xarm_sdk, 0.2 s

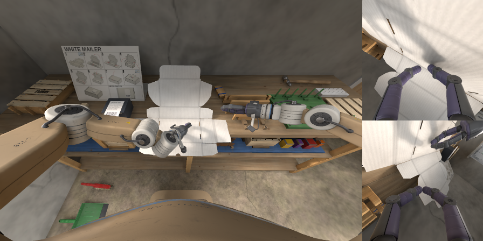R 487 -202 122, 47 79 -39, -32 56 76, 0, tips 0 -9 145, 0 7 145. L 453 -18 29, 74 -30 -61, -10 84 -53, 13, tips 0 19 149, 0 -11 147. Base. Head 0 52. Camera 98 -3 534, 61 0 -79, 0 -100 0
right.set_servo_cartesian([486.5, -202.2, 122.2, 117.2, 31.2, 164.2])
right.set_gripper_position(0)
right.move_thumb(0.0, -8.6, 144.6)
right.move_index(0.0, 6.8, 144.6)
left.set_servo_cartesian([453.1, -18.5, 28.7, -138.7, 36.2, -145.9])
left.set_gripper_position(88)
left.move_thumb(0.0, 19.0, 148.8)
left.move_index(0.0, -10.7, 147.0)
base.move(0.0, 0.0, 0.0)
head.move(0.0, 52.1)

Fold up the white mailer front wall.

right.set_servo_cartesian([454.7, -204.2, 112.6, 118.9, 28.6, 160.8])
right.set_gripper_position(41)
right.move_thumb(0.0, -11.3, 145.8)
right.move_index(0.0, 11.4, 146.4)
left.set_servo_cartesian([452.8, -16.7, 30.2, -142.4, 34.3, -154.2])
left.set_gripper_position(97)
left.move_thumb(0.0, 20.0, 148.3)
left.move_index(0.0, -10.6, 147.0)
base.move(0.1, 0.0, 0.0)
